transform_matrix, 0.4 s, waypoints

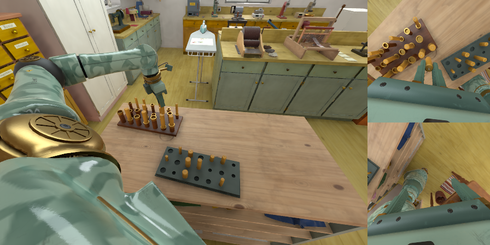R 329 -336 368, 0 1 -100, 0 -100 -1, 110. L 399 513 216, 15 -4 -99, -24 -97 0, 17. Base. Camera 95 58 613, 50 51 -70, 71 -70 0
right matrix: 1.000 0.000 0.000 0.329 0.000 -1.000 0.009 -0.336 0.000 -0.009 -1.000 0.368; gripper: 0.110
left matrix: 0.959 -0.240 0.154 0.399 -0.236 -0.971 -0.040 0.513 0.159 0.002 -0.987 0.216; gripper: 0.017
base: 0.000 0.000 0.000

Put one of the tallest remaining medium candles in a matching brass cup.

right matrix: 1.000 0.000 -0.001 0.329 0.000 -1.000 0.008 -0.336 -0.001 -0.008 -1.000 0.368
left matrix: 0.958 -0.239 0.156 0.411 -0.237 -0.971 -0.033 0.606 0.159 -0.005 -0.987 0.199; gripper: 0.000
